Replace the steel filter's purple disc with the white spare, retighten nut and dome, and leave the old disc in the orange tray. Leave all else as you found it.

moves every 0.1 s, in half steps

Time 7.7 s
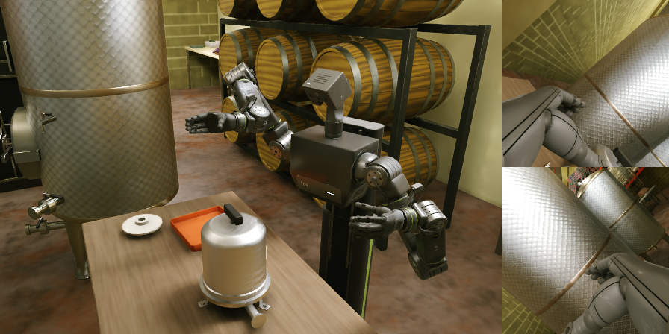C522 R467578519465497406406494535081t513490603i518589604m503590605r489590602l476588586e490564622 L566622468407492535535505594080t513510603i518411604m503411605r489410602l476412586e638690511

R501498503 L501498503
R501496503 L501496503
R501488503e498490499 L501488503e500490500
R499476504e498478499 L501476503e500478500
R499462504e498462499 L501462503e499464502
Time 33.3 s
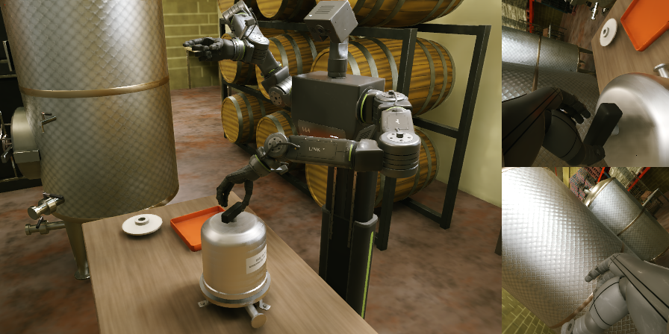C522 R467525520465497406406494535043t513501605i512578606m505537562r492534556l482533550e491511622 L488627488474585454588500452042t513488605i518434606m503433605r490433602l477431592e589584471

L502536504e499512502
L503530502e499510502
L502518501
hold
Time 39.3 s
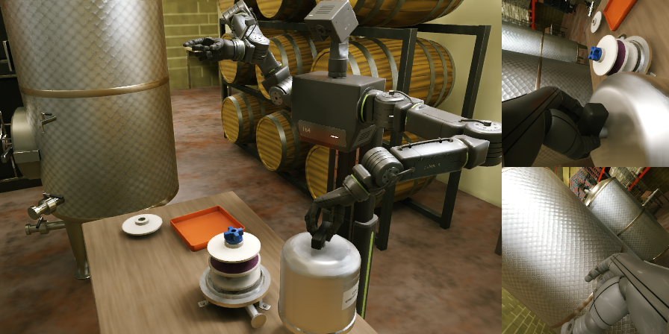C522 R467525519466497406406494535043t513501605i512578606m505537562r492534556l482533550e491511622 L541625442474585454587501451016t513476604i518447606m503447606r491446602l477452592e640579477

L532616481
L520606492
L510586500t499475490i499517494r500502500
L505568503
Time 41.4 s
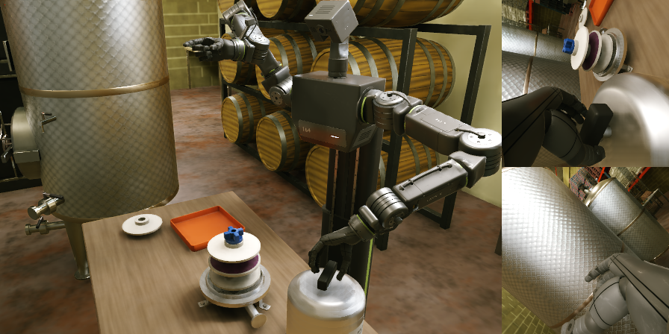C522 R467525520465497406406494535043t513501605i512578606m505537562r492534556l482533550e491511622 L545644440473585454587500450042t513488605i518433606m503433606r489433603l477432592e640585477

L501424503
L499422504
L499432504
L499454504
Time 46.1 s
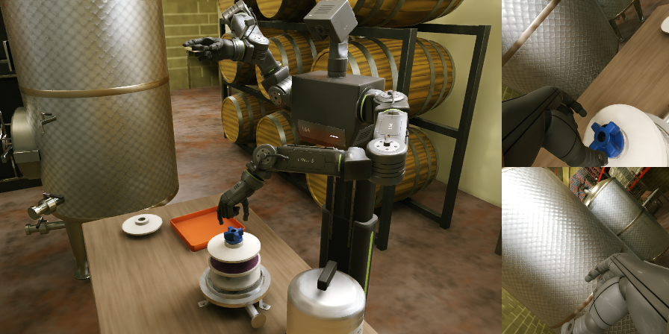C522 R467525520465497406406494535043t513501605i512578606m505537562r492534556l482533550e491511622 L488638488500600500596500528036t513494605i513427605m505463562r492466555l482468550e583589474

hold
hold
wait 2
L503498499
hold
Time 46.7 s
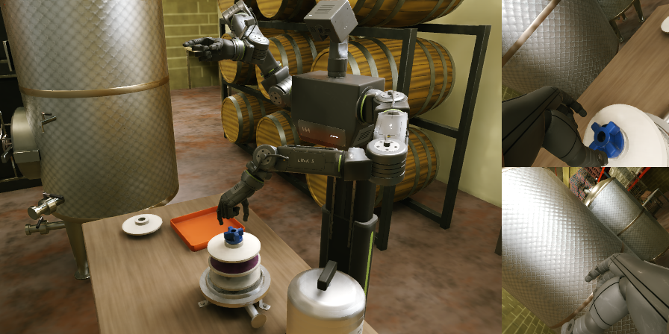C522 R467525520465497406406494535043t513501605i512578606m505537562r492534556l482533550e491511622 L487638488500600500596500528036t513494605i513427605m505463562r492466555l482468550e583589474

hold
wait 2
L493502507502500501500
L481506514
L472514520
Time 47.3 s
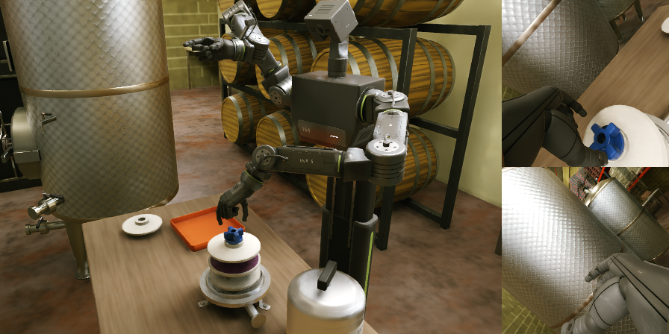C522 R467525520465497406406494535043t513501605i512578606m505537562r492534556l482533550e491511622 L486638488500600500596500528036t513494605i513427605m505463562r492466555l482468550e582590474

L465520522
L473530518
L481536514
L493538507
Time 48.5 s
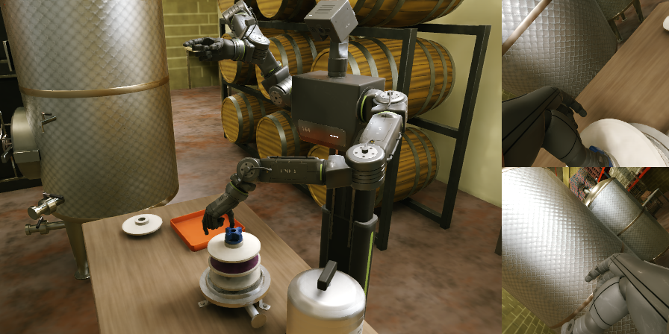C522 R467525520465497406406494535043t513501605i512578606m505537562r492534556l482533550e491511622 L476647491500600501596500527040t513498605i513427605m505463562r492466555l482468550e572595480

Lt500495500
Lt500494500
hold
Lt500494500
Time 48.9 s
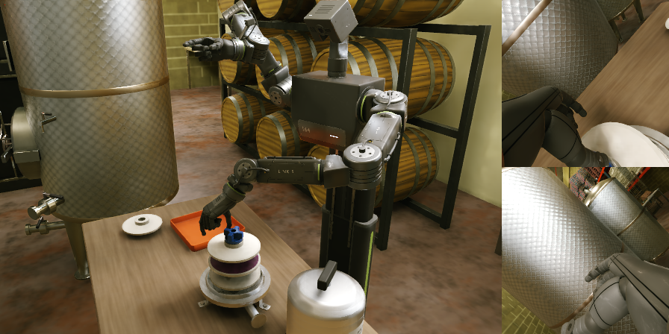C522 R467525520465497406406494535043t513501605i512578606m505537562r492534556l482533550e491511622 L475647490500600501596500528038t513496604i513427605m505463562r492466555l482468550e571595481

Lt499494500
hold
L498500499500504500500
L495500497500510500500t499495500
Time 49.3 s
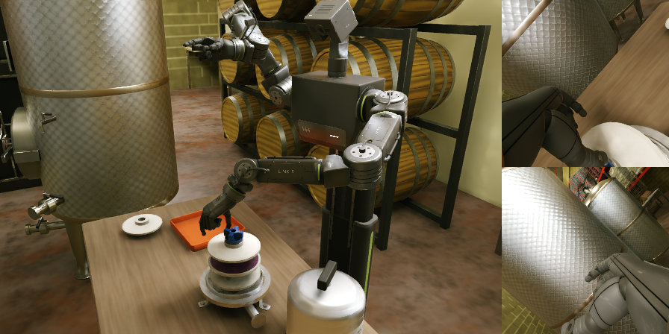C522 R467525520465497406406494535043t513501605i512578606m505537562r492534556l482533550e491511622 L475647490500600500596500527037t513495604i513427605m505463562r492466555l482468550e571595481

L490498486500516500500e492490502
L490498472500518500500
L498496460499518502500
L511498456499520502500
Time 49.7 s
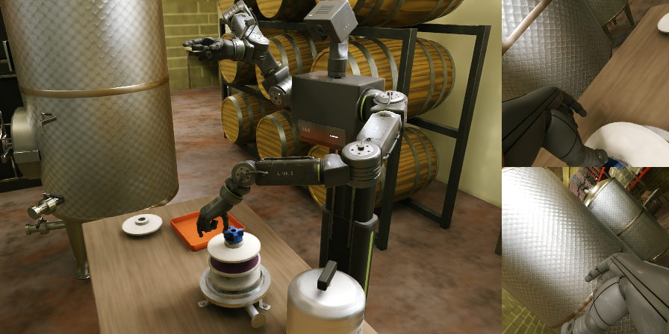C522 R467525520465497406406494535043t513501605i512578606m505537562r492534556l482533550e491511622 L473647487500600500598500519034t514492604i513427605m505463562r492466555l482468550e570594481

L528498463499520502500t497498500
L545498473500520500500t497501500
L554498491500520500500t496503500
L558498511500520500500t497504500
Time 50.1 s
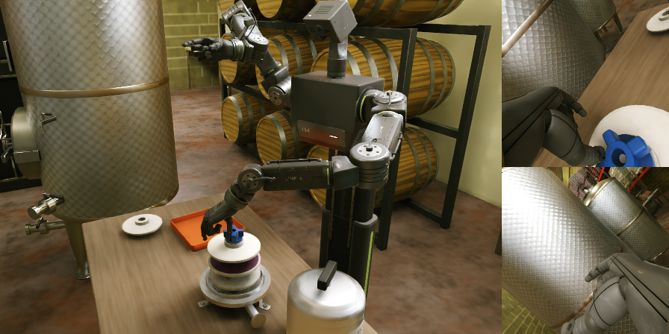C522 R467525520465497406406494535043t513501605i512578606m505537562r492534556l482533550e491511622 L478647482500600500600500508030t513488604i513427605m505463562r492466555l482468550e576594478

L550498529500520500500t498506500
L539498546500520500500t500507500
L522498556501520498500t501507500
L504498561501520498500t502507500
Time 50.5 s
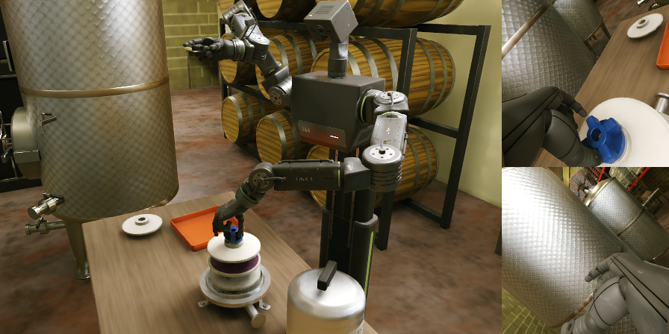C522 R467525520466497406406494535043t513501605i512578606m505537562r492534556l482533550e491511622 L484647487500600500600500497034t509492604i513427605m505463562r492466555l482468550e581594476

L485498558501520498500t503506500e470498511
L467496548500520500500t505504500e457496517
L454496532500520500500t506501500
L449496514500520500500t506498500
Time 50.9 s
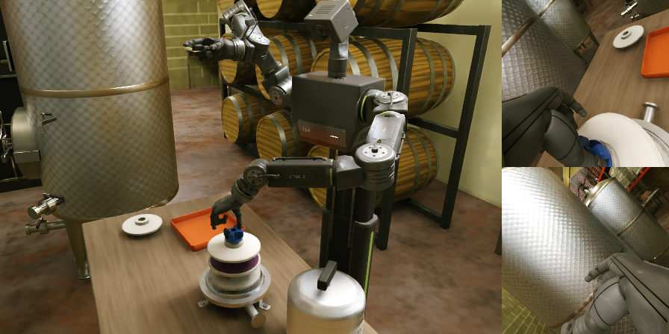C522 R467525520465497406406494535043t513501605i512578606m505537562r492534556l482533550e491511622 L481647494500600500599500485043t510501604i513427605m505463562r492466555l482468550e576594478

L453496494500520500500t506495500
L461496476501520503500t504494500
L476498464501520503500t501493500
L494498455499520502500t498493501
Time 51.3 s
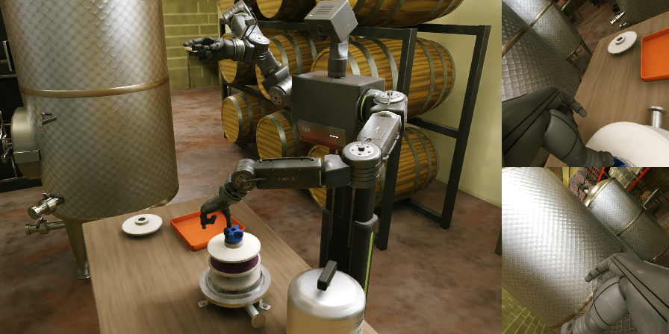C522 R467525520465497406406494535043t513501605i512578606m505537562r492534556l482533550e491511622 L474646492500600501597500474039t519497604i513427605m505463562r492466555l482468550e570594481

L514498454499520502500t495494501
L535500459500520500500t494497501
L550500473500520500500t493500500
L559500492500520500500t493503500
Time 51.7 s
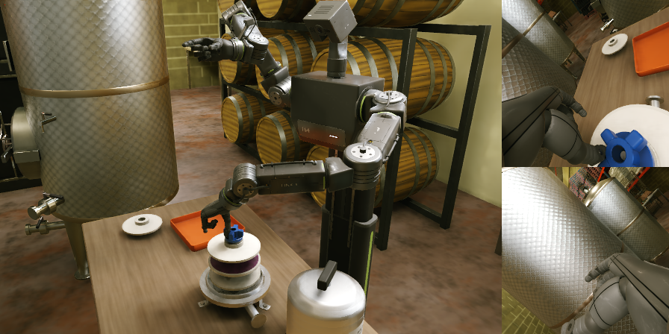C522 R466525520465497406406494535043t513501605i512578606m505537562r492534556l482533550e491511622 L476646486500600500593500464031t515489605i513427605m505463562r492466555l482468550e572595480

L559498509500520500500t495505499
L550498522500520500500t497506499
L536498525500516500500t500507499
L521498519
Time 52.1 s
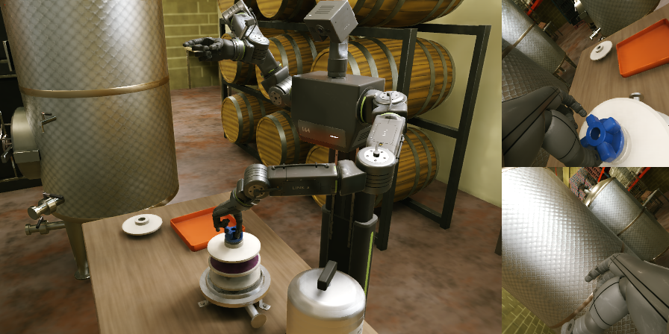C522 R467525520466497406406494535043t513501605i512578606m505537562r492534556l482533550e491511622 L484646488500600500589500454034t508492604i513427605m505463562r492466555l482468550e578596477

Lt503506500
Lt504504501
Lt505503501
Lt506502501
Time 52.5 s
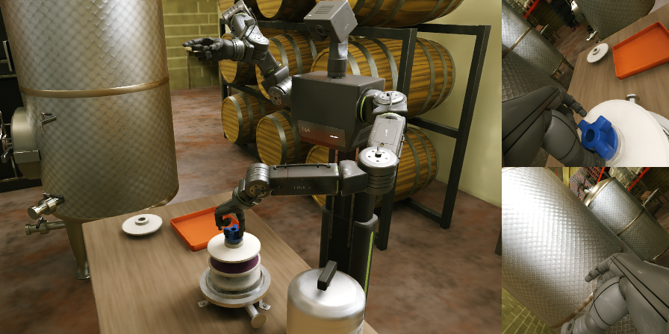C522 R467525520465497406406494535043t513501605i512578606m505537562r492534556l482533550e491511622 L485646489500600500588500452038t509496604i513427605m505463562r492466555l482468550e579597477

hold
Lt505500500
hold
Lt504499500
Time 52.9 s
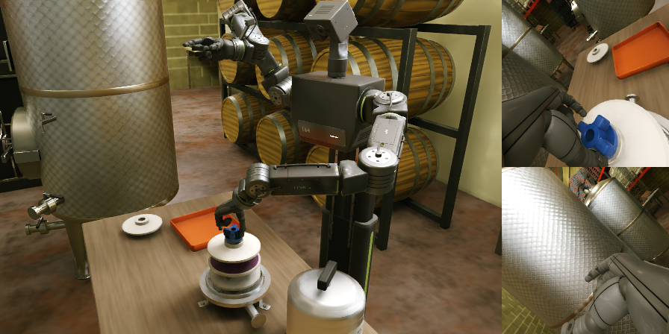C522 R467525520465497406406494535043t513501605i512578606m505537562r492534556l482533550e491511622 L485646489500600500588500452038t512496604i513427605m505463562r492466555l482468550e579597477

hold
hold
Lt503499500
hold
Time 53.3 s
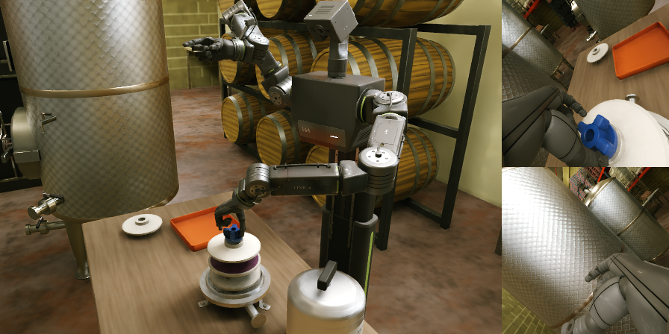C522 R467525520465497406406494535043t513501605i512578606m505537562r492534556l482533550e491511622 L485646489500600500588500452038t513496604i513427605m505463562r492466555l482468550e579597477

L504498508t503498500
L507498515e501494498
L504498529e498494499
L499496543t502498500e492494502
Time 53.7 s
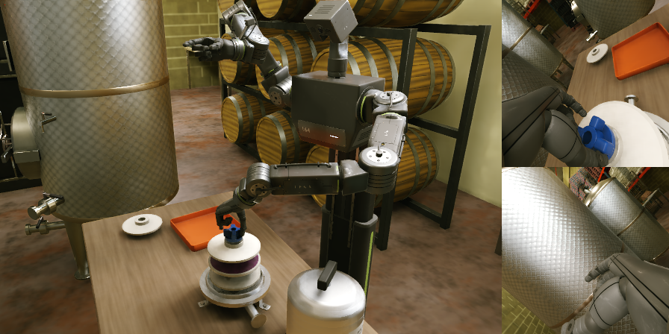C522 R467525520465497406406494535043t513501605i512578606m505537562r492534556l482533550e491511622 L486646490500600500588500452037t513495604i513427605m505463562r492466555l482468550e579596477

L486496549
L473496547
L457496534t502497500
L450496517500500500500
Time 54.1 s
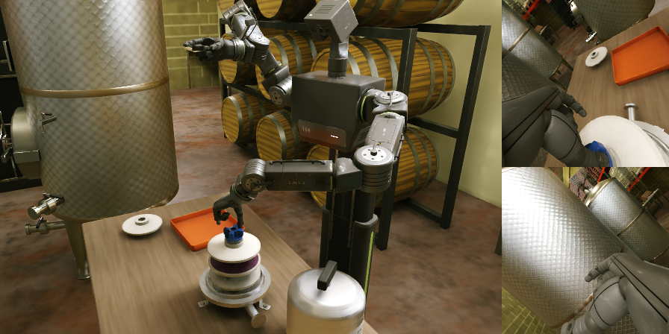C522 R467525520465497406406494535043t513501605i512578606m505537562r492534556l482533550e491511622 L482646497500600500588500452039t513497604i513427605m505463562r492466555l482468550e575596479

L447496495t502495500
L453496477
L468498461t499494500
L486498449t497494500
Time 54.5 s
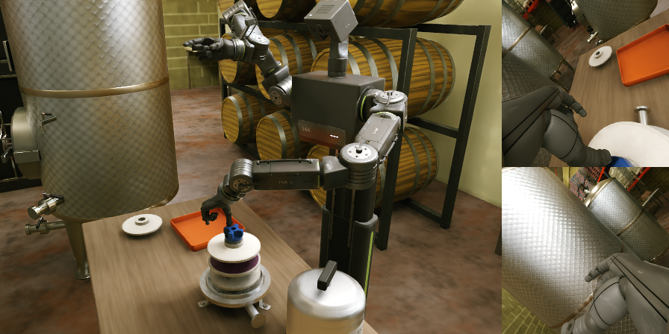C522 R467525520465497406406494535043t513501605i512578606m505537562r492534556l482533550e491511622 L475646495500600500588500452036t518494604i513427605m505463562r492466555l482468550e568596483

L509498448t495496500
L528498452t494499500
L545498466t494502500
L556498482t495504500e548498472
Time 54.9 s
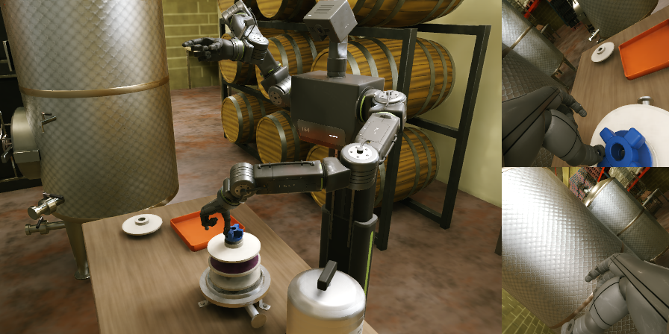C522 R466525520465497406406494535043t513501605i512578606m505537562r492534556l482533550e491511622 L477645487500600500588500452029t513487604i513427605m505463562r492466555l482468550e570596481

L558498503t497506500e551496472
L552498523t499507500
L538498540t501507500
L523498552t502507500
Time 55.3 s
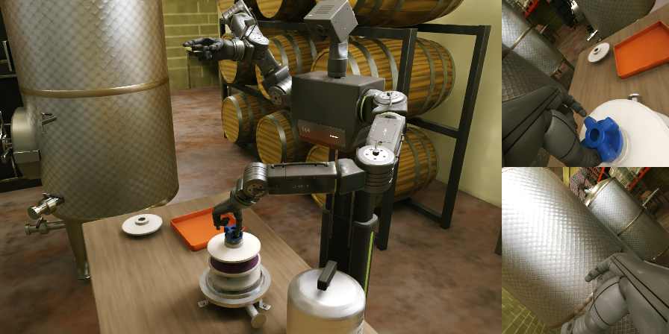C522 R467525520466497406406494535043t513501605i512578606m505537562r492534556l482533550e491511622 L484645489500600500588500452033t508491604i513427605m505463562r492466555l482468550e578595477

L502496554t504506500
L483496554t506504501
L465496541t507501501
L453498526t507498501
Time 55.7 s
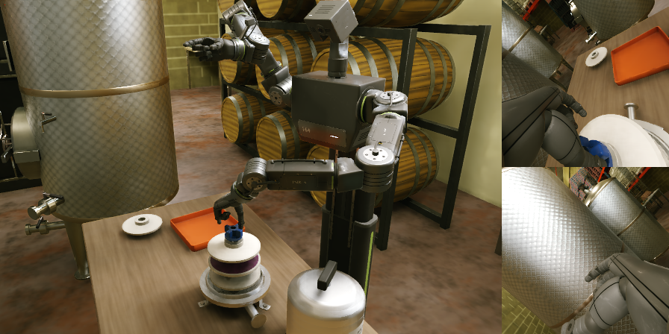C522 R467525520465497406406494535043t513501605i512578606m505537562r492534556l482533550e491511622 L483645496500600500588500452043t510501604i513427605m505463562r492466555l482468550e576595478

L448498505t506495501
L450498485t504493501
L462498467t500496500
L478496454t498498500
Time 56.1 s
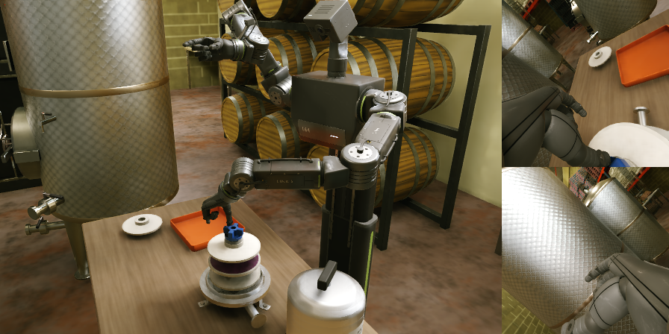C522 R467525520465497406406494535043t513501605i512578606m505537562r492534556l482533550e491511622 L475645495500600500588500452038t516496605i513427605m505463562r492466555l482468550e568596482

L501496450t497499500
L521498451
L540498462e531496480
L550498476
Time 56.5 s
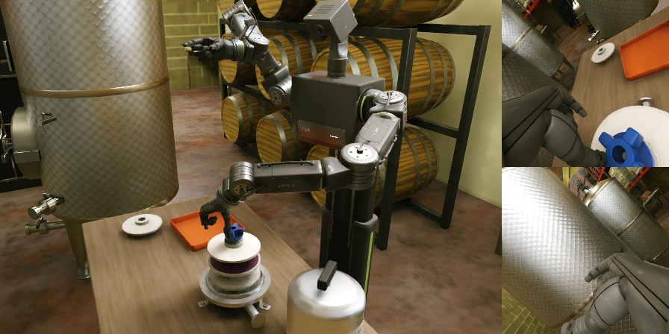C522 R467525520465497406406494535043t513501605i512578606m505537562r492534556l482533550e491511622 L476645488500600500588500452037t513495605i513427605m505463562r492466555l482468550e569596482

L556498497
L552498516
L543500529
L531500533
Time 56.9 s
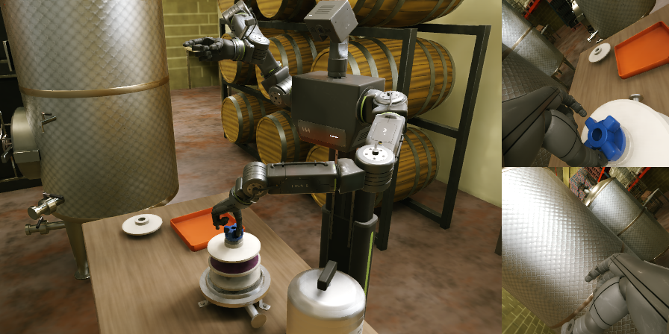C522 R467525520466497406406494535043t513501605i512578606m505537562r492534556l482533550e491511622 L484645488500600500588500452037t513495605i513427605m505463562r492466555l482468550e578595477

L520500516
L516502494
L511502483
hold
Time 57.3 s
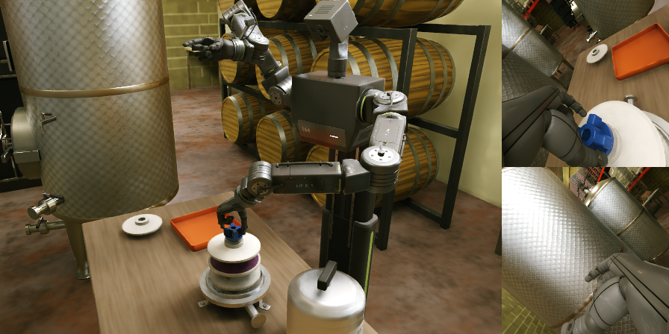C522 R467525520465497406406494535043t513501605i512578606m505537562r492534556l482533550e491511622 L487645489500600500588500452037t513495605i513427605m505463562r492466555l482468550e580596476

L505500493
Li500502500
Lt500495500i500507500
Lt500490500i500512500
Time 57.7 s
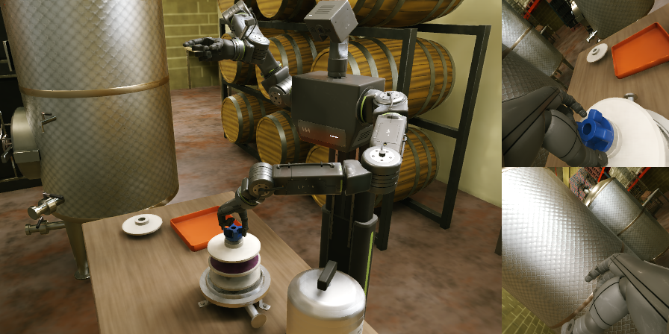C522 R467525520465497406406494535043t513501605i512578606m505537562r492534556l482533550e491511622 L487645488500600500588500452035t513494605i513429605m505463562r492466555l482468550e581596476

Li500512500
Lt500491500i500512500
Lt500491500i500511500
Lt500490500i500505500
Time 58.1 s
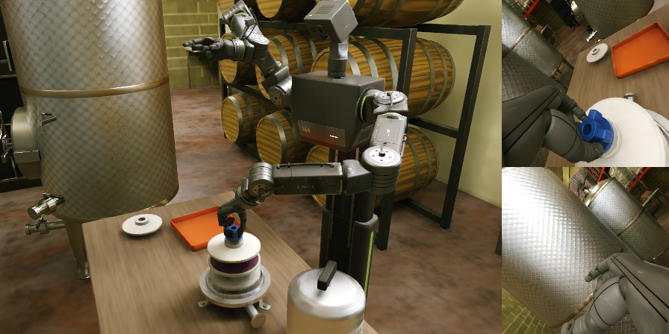C522 R467525520465497406406494535043t513501605i512578606m505537562r492534556l482533550e491511622 L487645488500600500588500452017t513483605i513443606m505463562r492466555l482468550e581596476

Lt500497499i500502499
Lt500496498i501507497m500500499r500500499l500500499
Lt501490497i502514496m500500497r500500497l501500498
Lt501486496i502517495
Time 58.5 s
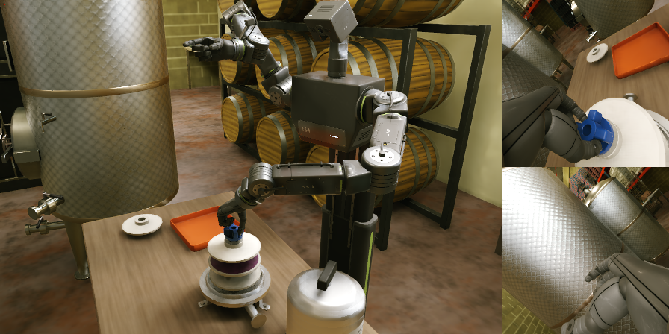C522 R467525520465497406406494535043t513501605i512578606m505537562r492534556l482533550e491511622 L487645488500600500588500452014t513480604i513444605m505463561r492466554l482467550e581596476

L502498501500492500500m500500497l501500498
L503496502500480500500t501485496i502517495m500500497r500500498l501500498
L504496501500456500500r500500498
L503494502500432500500m500500497r500500498l500500498
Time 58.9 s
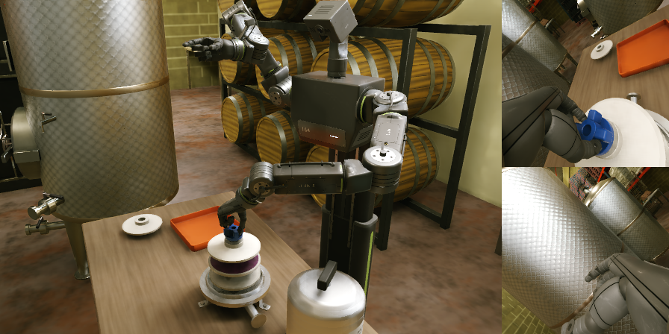C522 R467525520465497406406494535043t513501605i512578606m505537562r492534556l482533550e491511622 L487645488500600500592500461013t513480604i512445605m505463558r492466552l483467547e582595476

L502494501499424502500r500500498l500500498
L503492502501430503500
L503492502501452503500m500500498r500500498l500500498e502490497
hold
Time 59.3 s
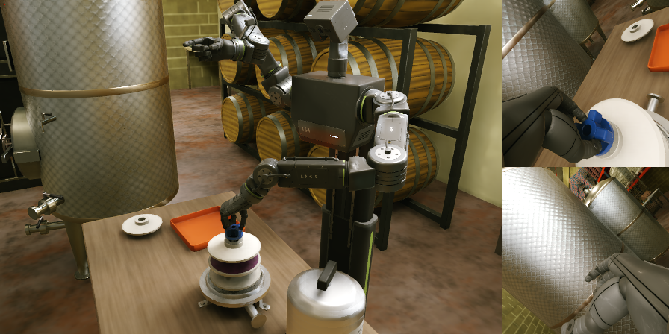C522 R467525520465497406406494535043t513501605i512578606m505537562r492534556l482533550e491511622 L487645488500600500600500498013t513480604i512445605m505463555r492467550l482467545e584594475

hold
Lm500499498r500499499l500499499
hold
hold
L502494501
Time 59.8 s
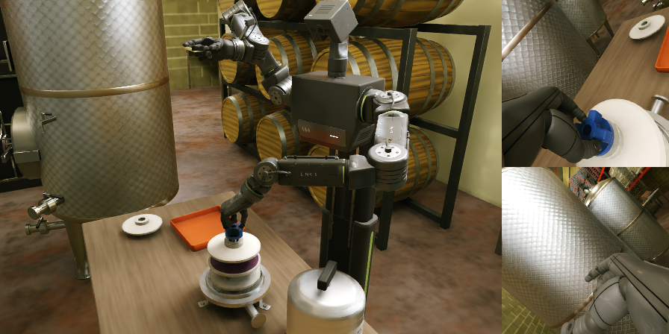C522 R467525520465497406406494535043t513501605i512578606m505537562r492534556l482533550e491511622 L487644488500600500600500502013t513480604i512445605m505462553r492466548l482466544e584593474

L503486502r499499499l500499499
L504472501498500499500
L508458498496500499500
L520450485490502500500
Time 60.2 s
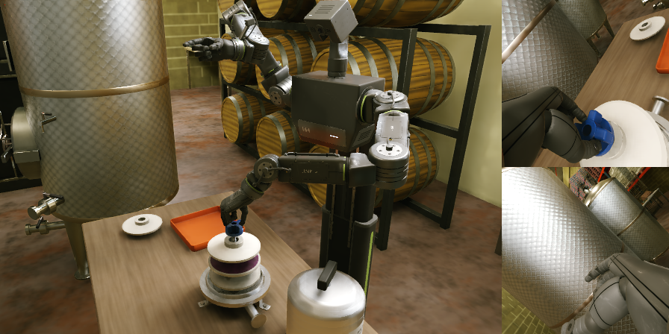C522 R467525520465497406406494535043t513501605i512578606m505537562r492534556l482533550e491511622 L488641487500600500600500502013t513480604i512445605m505462553r491465547l482466543e585591474

L536450472482504502500
L557458452470508501500
L575466437462510503500
L586472428456512504500
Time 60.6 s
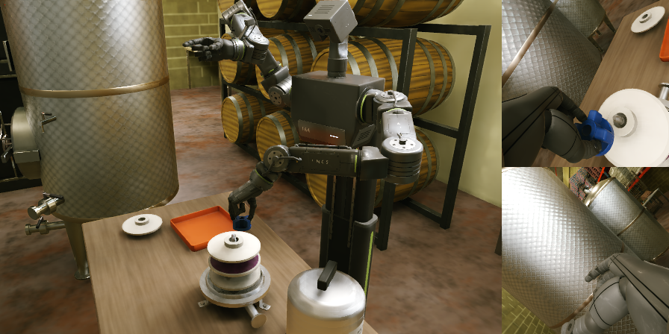C522 R467525520466497406406494535043t513501605i512578606m505537562r492534556l482533550e491511622 L495634480498599486600501499013t513480604i512445605m505462553r491465547l482465543e592587471

L590478426453512504500e594478487
L591480424452512503500e593476491
L589480423452512503500
L589480423453512502500
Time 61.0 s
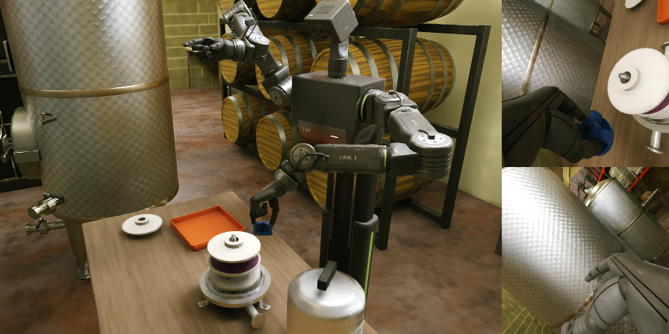C522 R467525520466497406406494535043t513501605i512578606m505537562r492534556l482533550e491511622 L509631467494592461600503491013t513480604i512445605m505462553r491465547l482465543e608584469

L588480425453512502500
L587480426454510503500
L584482431456510504500
L568486443464508502500
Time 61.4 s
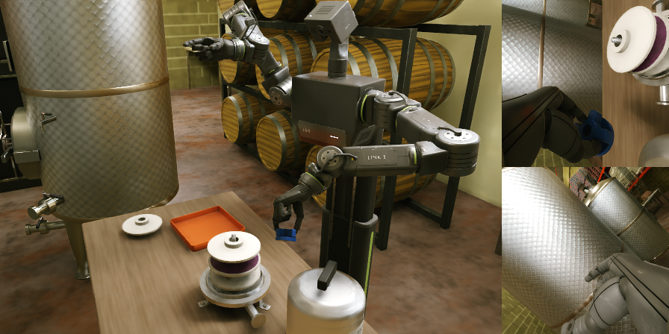C522 R467525520466497406406494535043t513501605i512578606m505537562r492534556l482533550e491511622 L522627454489579440599502484013t513480604i512445605m505462553r491465547l482465543e624583471

L550490459473506501500
L529494479
L513496492
hold
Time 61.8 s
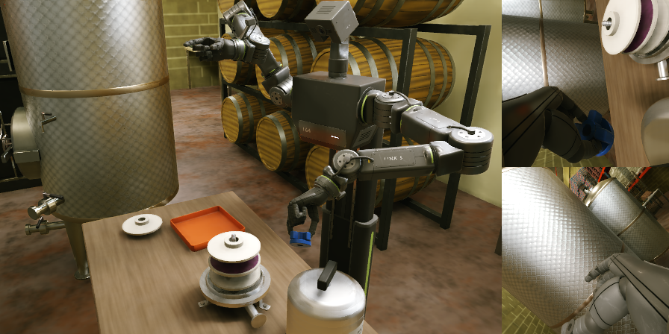C522 R467525520466497406406494535043t513501605i512578606m505537562r492534556l482533550e491512622 L529626448487571431598500482013t513480604i512445605m505462553r491465547l482465543e631582473

hold
hold
hold
hold
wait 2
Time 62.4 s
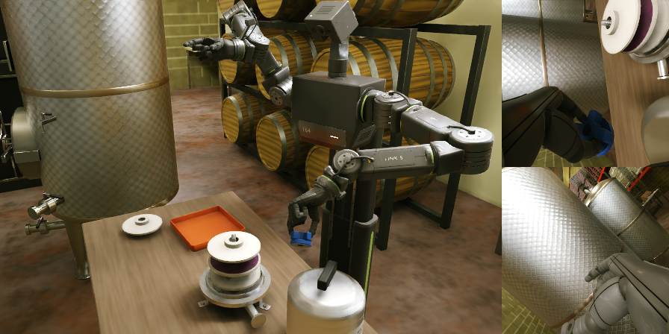C522 R467525520465497406406494535043t513501605i512578606m505537562r492534556l482533550e491511622 L529626448487571431598500482013t513480604i512445605m505462553r491465547l482465543e631582473

L499498504
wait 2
R501502503
R501514498508498496500
R501540488522496493500
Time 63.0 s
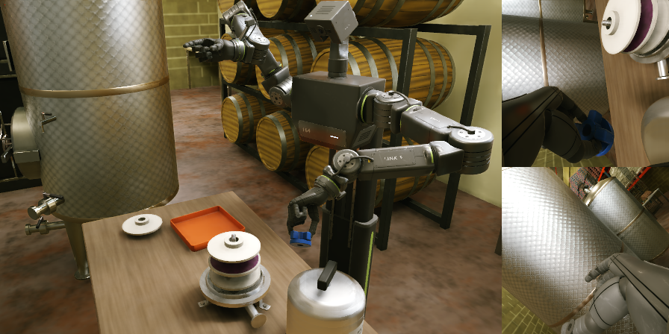C522 R467526519466499406406494534043t513501605i512578606m505537562r492534556l482533550e490512622 L529626448487571431598500482013t513480604i512445605m505462553r491465547l482465543e631582473

R503574478539492486500
R507612468556486478500e490502472
R520646463572476469500e488504465
R540674462584464463500e487508459
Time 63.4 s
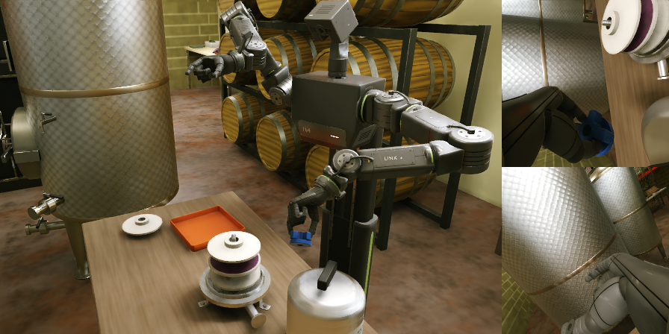C522 R469546514476532408403496524043t513501605i512578606m505537562r492534556l482533550e489512618 L529626448487571431598500482013t513480604i512445605m505462553r491465547l482465543e631582473

R567694466588448456500e482514452 L501498503
R599700473587434448500e480520448
R628690479575420440500e477524441
R653666481560412434500e476530435
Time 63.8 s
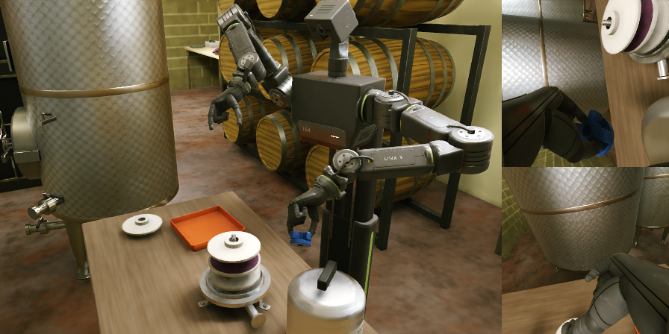C522 R486579509520571433402520492043t513501605i512578606m505537563r492534556l482533550e487514610 L529626448487571431598500482013t513480604i512445605m505462553r491465547l482465543e631582473

R666632478536408430500e476536433
R665594468509412431500e474542429
R648558454482424434500e472550428
R617528439458442445500e471556429
